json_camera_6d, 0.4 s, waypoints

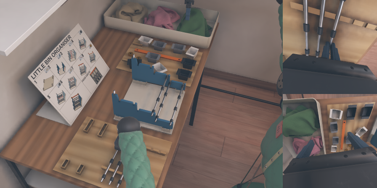R 247 -434 1569, 1 69 73, -18 72 -68, 110. L -45 268 1229, 0 69 73, 93 26 -25, 7. Camera 1105, 0 -69 -73
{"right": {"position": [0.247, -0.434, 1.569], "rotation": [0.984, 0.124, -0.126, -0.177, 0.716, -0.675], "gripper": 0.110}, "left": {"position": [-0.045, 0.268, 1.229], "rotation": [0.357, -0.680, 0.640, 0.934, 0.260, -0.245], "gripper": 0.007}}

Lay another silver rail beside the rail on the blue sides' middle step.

{"right": {"position": [0.247, -0.434, 1.569], "rotation": [0.984, 0.125, -0.127, -0.178, 0.716, -0.676], "gripper": 0.110}, "left": {"position": [-0.041, 0.197, 1.190], "rotation": [0.357, -0.681, 0.639, 0.934, 0.261, -0.245], "gripper": 0.000}}
